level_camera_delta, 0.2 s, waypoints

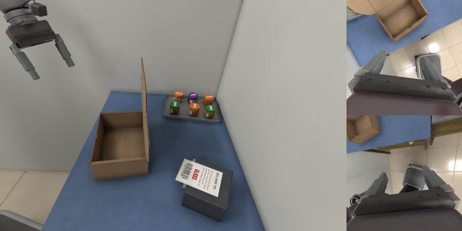R -415 271 55, 29 90 33, 12 31 -94, 94. L -338 249 499, 39 90 -20, -56 6 -82, 94. Base. Camera 497, 5 62 78, 100 -8 0

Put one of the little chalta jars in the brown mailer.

R503501504499500500500 L503503504499500500500 B513538498
